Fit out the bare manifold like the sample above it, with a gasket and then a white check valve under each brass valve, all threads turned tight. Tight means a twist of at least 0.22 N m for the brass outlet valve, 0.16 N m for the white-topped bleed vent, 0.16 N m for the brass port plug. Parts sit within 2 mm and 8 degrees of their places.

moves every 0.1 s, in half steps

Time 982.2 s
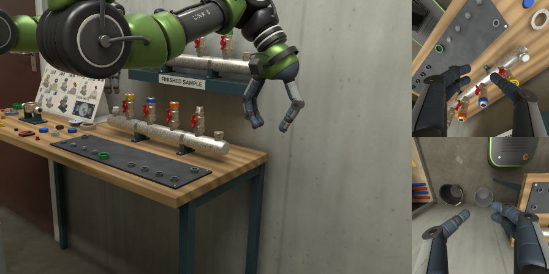C516 R531548436500600500416500554037t500472646i512527647m488527647e455509387 L426553549500600501494499600034t500526645i512475647m488475646e378509464

L495576388
L500584391
L502586393
L500586391
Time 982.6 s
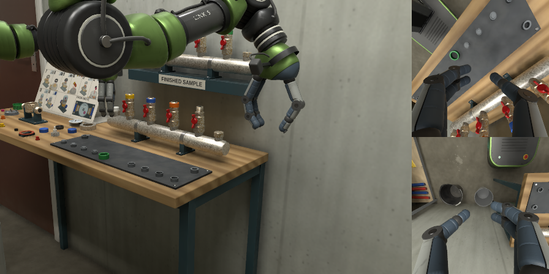C516 R531548437499600500416500554037t500472646i512527647m488527647e456509387 L427567530499600501494499600034t500526645i512475647m488475646e367509453

L500584393
L500576403
L501562422
L500542447
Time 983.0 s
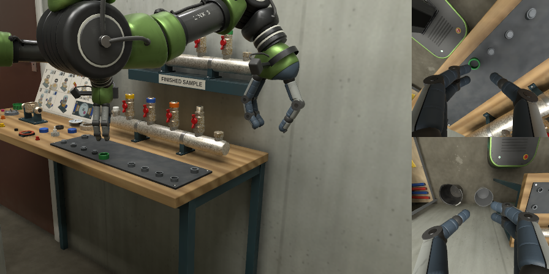C516 R531548436500600500416500554037t500472646i512527647m488527647e456509387 L427580515499600501494499600034t500526645i512475647m488475646e358507450

hold
L500508490
hold
hold
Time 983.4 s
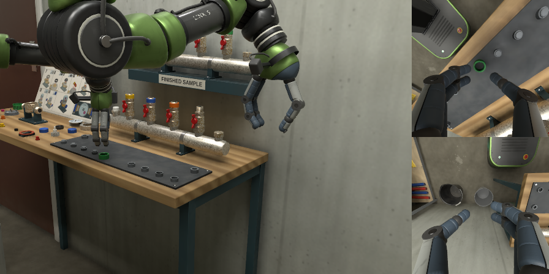C516 R531548437500600500416500554037t500472646i512527647m488527647e456509387 L427582512500600500494500600034t500526645i512475647m488475646e357507450

hold
L498512498i500501500
L500528498m500501500
L500540500
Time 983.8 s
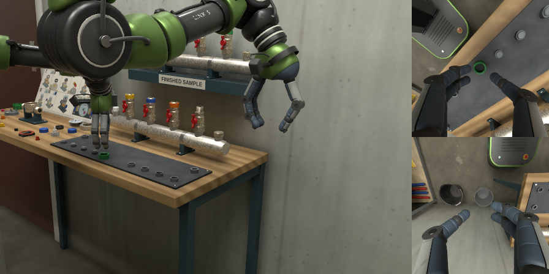C516 R531548436500600500416500554037t500472646i512527647m488527647e456509387 L427585512500600500494500600033t500526645i512476647m488475646e357507450

L500542500
L498540500
L498534498i500499500
L497522497
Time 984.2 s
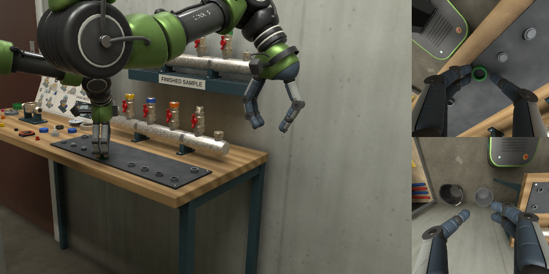C516 R531548437500600500416500554037t500472646i512527647m488527647e456509387 L427591513500600500494500600033t500526645i512476647m488476646e359507451

hold
hold
hold
Lt500496500i500505500m500504500
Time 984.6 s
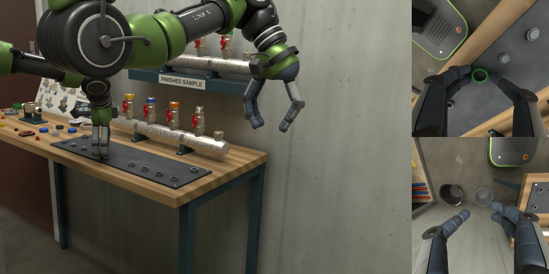C516 R531548436500600500416500554037t500472646i512527647m488527647e456509387 L427592512500600500494500600033t500526645i512475647m488476646e359507451

L500500500t500489500i500512500m500511500
Lt500491500i500508500m500508500
Lt500497499i500503499m500502499
Lt500495497i500504497m500503498
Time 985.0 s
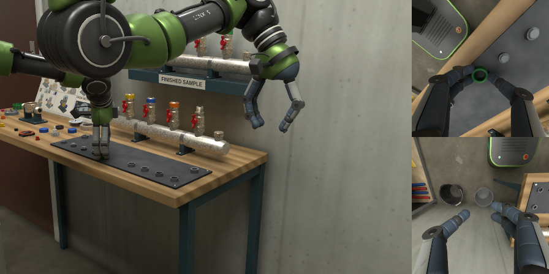C516 R531548436500600500416500554037t500472646i512527647m488527647e456509387 L427592512500600500494500600023t500521646i512481647m488480647e359507451

Lt500493496i500505497m500505497
L500494500t500493497
L511474502t500493498i500506498m500507498
L528452506
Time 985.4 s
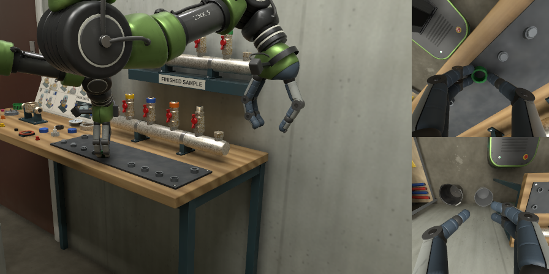C516 R531548437500600500416500554037t500472646i512527647m488527647e456509387 L428590513500600500494500600022t500520644i512481646m488481646e359508451

L560436513
L589430521m500506499
L608428524498500500500
L614428525
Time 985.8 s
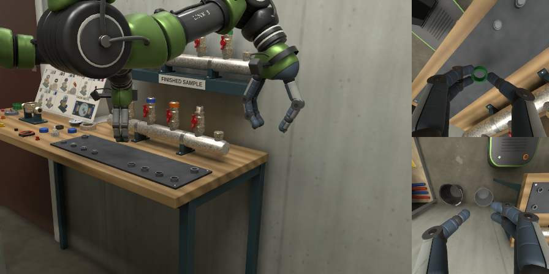C516 R531548436500600500416500554037t500472646i512527647m488527647e456509387 L443578516500600500494500600022t500520644i512481646m488481646e367509457

L614428525
L614428525
L613428526
L613428526
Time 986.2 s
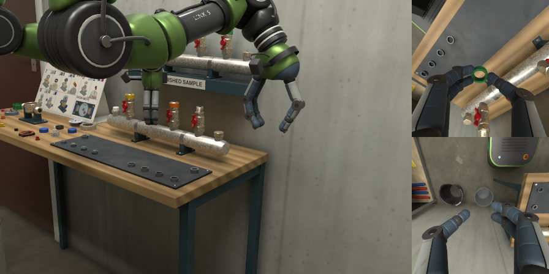C516 R531548437500600500416500554037t500472646i512527647m488527647e456509387 L463566521499600500494500600022t500520644i512481646m488481646e384509466

L613428526
L613428526
L613428526
L608432524
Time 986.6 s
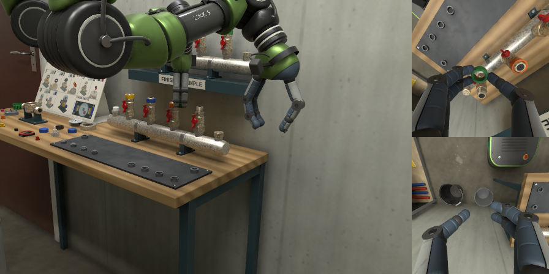C516 R531548436500600500416500554037t500472646i512527647m488527647e456509387 L483554526499600500494500600022t500520644i512481646m488481646e402505473

L591442520
L567456515
L539472508
hold
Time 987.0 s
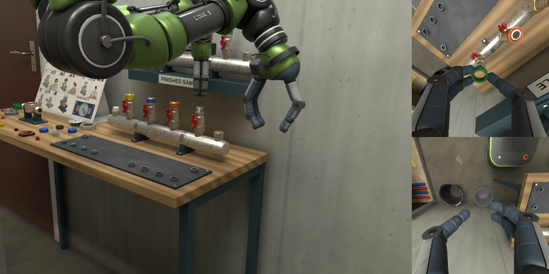C516 R531548436499600500416500554037t500472646i512527647m488527647e455509387 L494547528499600500494500600022t500520644i512481646m488481646e415499478

hold
hold
hold
hold
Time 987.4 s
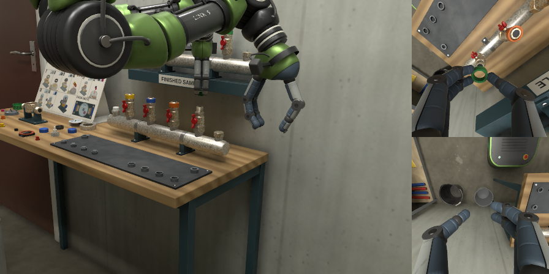C516 R531548436499600500416500554037t500472646i512527647m488527647e455509387 L494547528500600500494500600022t500520644i512481646m488481646e416499478

hold
L498512500i500506499m500507498
L498524500
L498534500
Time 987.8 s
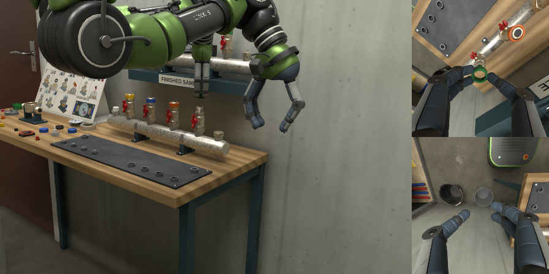C516 R531548436499600500416500554037t500472646i512527647m488527647e455509387 L494550528499600500494500600022t500520645i512481646m488481646e416499478

L498534500
L498532500
L498530498
L496526499
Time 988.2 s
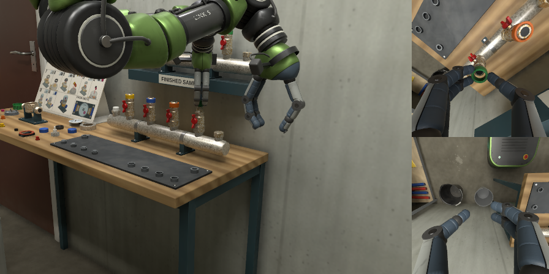C516 R531548436499600500416500554037t500472646i512527647m488527647e455509387 L494555528499600500494500600022t500520645i512481647m488481646e416499478

L496522499
L498518498
L498516498
hold
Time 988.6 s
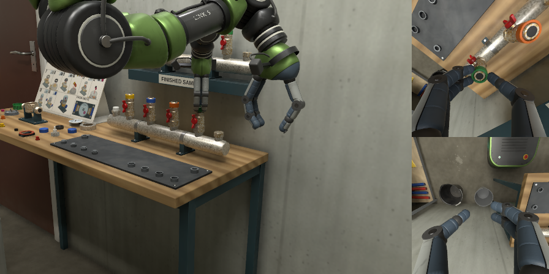C516 R531548436499600500416500554037t500472646i512527647m488527647e455509387 L494559528499600500494500600022t500520645i512481647m488481646e416499478

L498504500
hold
hold
hold
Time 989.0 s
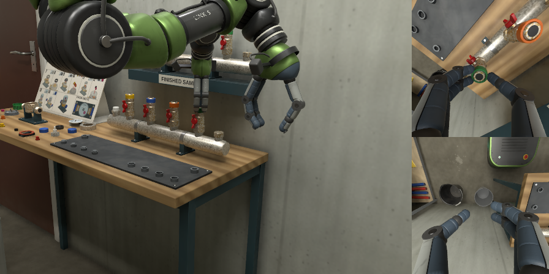C516 R531548436499600500416500554037t500472646i512527647m488527647e455509387 L494559528500600500494500600022t500520645i512481647m488481646e416499478

hold
hold
hold
hold
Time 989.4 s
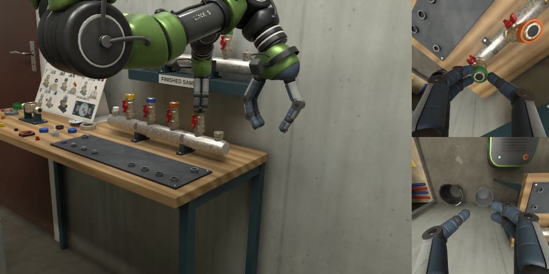C516 R531548436499600500416500554037t500472646i512527647m488527647e455509387 L494559528500600500494500600022t500520645i512481647m488481646e416499478

Lt500497499i500503499m500504499
Lt500499500i500501500m500501500
Lt500502500i500498500m500498500
Lt500503500i500497500m500497500
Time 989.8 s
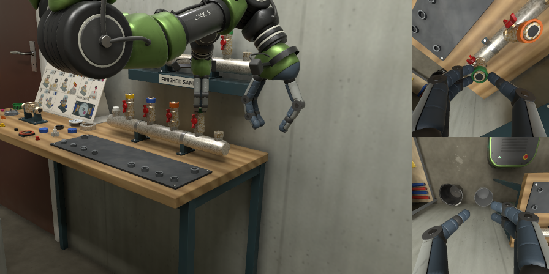C516 R531548436499600500416500554037t500472646i512527647m488527647e455509387 L494559528500600500494500600025t500522645i512480647m488480647e416499478

Lt500504500i500496500m500496500
Lt500508500i500491500m500491500
Lt500510501i500489500m500489500
hold
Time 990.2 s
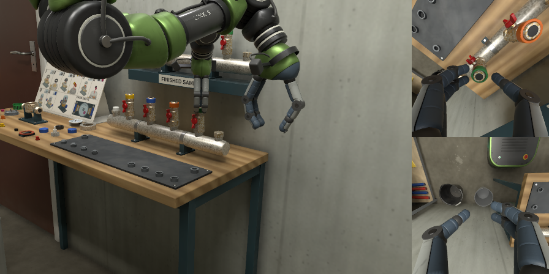C516 R531548436499600500416500554037t500472646i512527647m488527647e455509387 L494559528500600500494500600042t500530645i512471647m488471647e416499478

hold
Lt500502500
Lm500499500
Lt500501500
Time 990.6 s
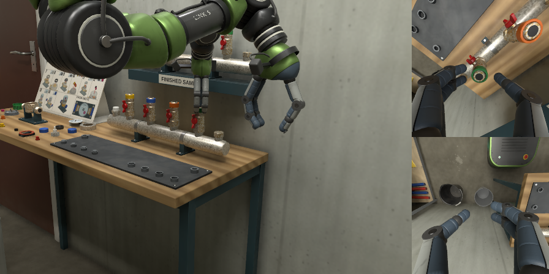C516 R531548436499600500416500554037t500472646i512527647m488527647e455509387 L494559528500600500494500600049t500533646i512467647m488467647e416499478

L496484499
L496460499
L485438489
L467430473
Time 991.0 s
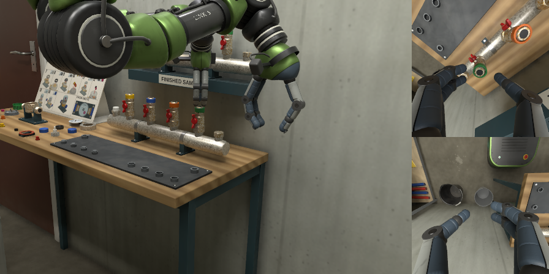C516 R531548436499600500416500554037t500472646i512527647m488527647e455509387 L493553528500600500494500600049t500534646i512467647m488467647e415499478

L442438452
L421454434
L409468424500500500500
L404476419
